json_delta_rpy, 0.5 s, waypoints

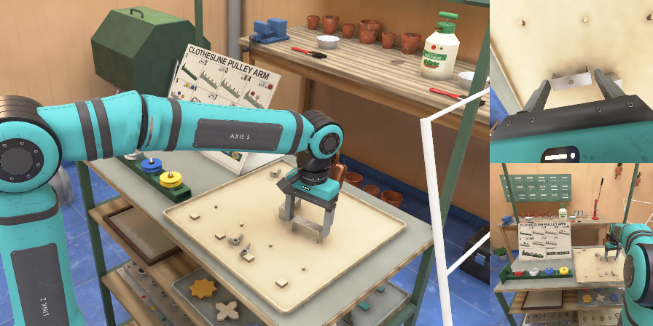R 606 -114 40, 0 0 -100, -26 96 0, 85. Camera -21 -685 667, 53 69 -49, 80 -61 2

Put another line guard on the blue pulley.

{"arm": {"position": {"x": -0.2, "y": -0.2, "z": -2.1}, "rotation": {"roll": 0.0, "pitch": -0.1, "yaw": 0.5}, "grip": 0.54}}
